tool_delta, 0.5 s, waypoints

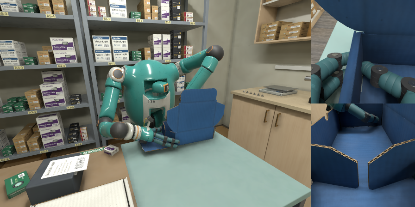R 48 361 624, 88 33 33, 36 -2 -93, 126, tips 0 -76 145, 12 75 146, -12 74 146. L 253 366 660, 37 52 -77, -91 1 -42, 3, tips 0 4 140, 12 -16 146, -12 -15 146. Base. Camera 392, -1 30 95, 100 3 0

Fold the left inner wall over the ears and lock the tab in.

R501505501498500500493t500516506i500495502m500497501 L488499508496508501505t500503500i500498500m500498501 B500500500
